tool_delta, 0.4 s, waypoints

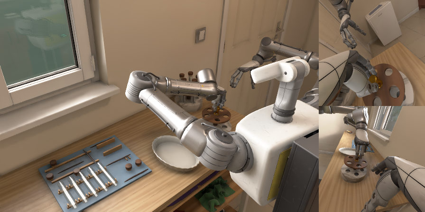R 459 775 1409, -12 93 -35, -97 -18 -16, 104, tips 9 -10 133, 25 112 135, 6 113 135, -11 113 131. L 288 807 1246, -1 100 3, -67 1 -75, 19, tips 16 -33 134, 26 -67 135, 7 -68 135, -11 -47 60. Base. Camera 1799, 0 54 84, 100 1 0

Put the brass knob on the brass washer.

R501499500t500500500i500500500m500500500r500500500 L499499500502501572485t496480493i498510496m500510496r500501500 B500500500
